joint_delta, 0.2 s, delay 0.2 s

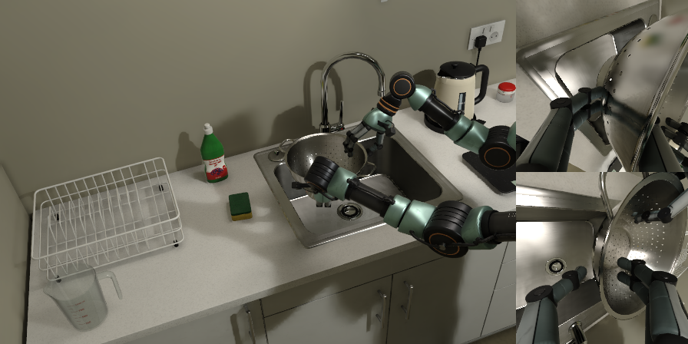R joints 35 1 89 25 -97 -36, 655 -146 1086, 40 41 -82, 58 58 57, 43, tips 0 -31 146, 12 30 147, -12 30 147. L joints 50 -10 52 26 -84 117, 699 13 1041, 22 -56 -80, 25 -76 60, 0, tips 0 9 145, 12 -5 146, -12 -5 146. Torso joints 825. Camera 276 1029 2021, 41 -66 -62, -88 -45 -10

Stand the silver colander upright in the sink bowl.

R483487449486563472472t500519496i500483497m500483497 L497502505506500499500t500480489i500515492m500516491
